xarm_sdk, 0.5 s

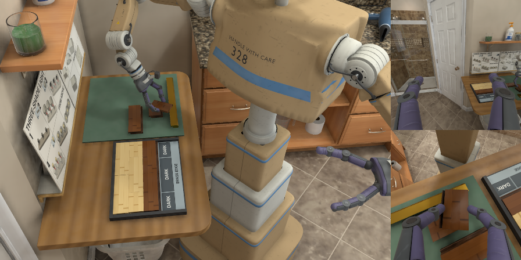R 151 -384 83, -21 49 -85, 93 37 -1, 43, tips 0 -30 146, 0 30 146. L 370 376 467, 65 -76 -7, -76 -65 2, 126, tips 0 75 146, 0 -74 147. Base. Camera 952 498 1119, -54 -46 -71, -66 75 1
right.set_servo_cartesian([150.5, -384.1, 83.3, -179.3, -32.1, 111.5])
right.set_gripper_position(291)
right.move_thumb(0.0, -29.8, 145.6)
right.move_index(0.0, 30.0, 146.1)
left.set_servo_cartesian([370.4, 376.0, 467.2, 162.1, -85.7, -31.6])
left.set_gripper_position(850)
left.move_thumb(0.0, 74.6, 146.0)
left.move_index(0.0, -74.1, 146.5)
base.move(0.0, 0.0, 0.0)

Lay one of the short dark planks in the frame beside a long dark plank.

right.set_servo_cartesian([206.5, -314.7, 77.3, -185.5, -32.3, 73.5])
right.set_gripper_position(191)
right.move_thumb(0.0, -5.4, 137.6)
right.move_index(0.0, -5.9, 132.2)
left.set_servo_cartesian([370.5, 376.1, 467.2, 162.4, -85.8, -31.9])
